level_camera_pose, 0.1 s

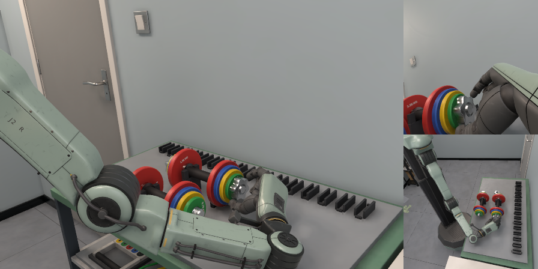R 66 469 895, -47 32 82, 59 -57 56, 42, tips 19 14 149, 20 98 150, 8 53 89, -13 48 80. Base. Camera 554, -3 33 94, 100 8 0
R517617474453532582559443556042t500500500i500500500m500500500r500500500 B500500500

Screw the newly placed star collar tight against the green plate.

R517617474453532582559443556035t500505500i500495500r500500499
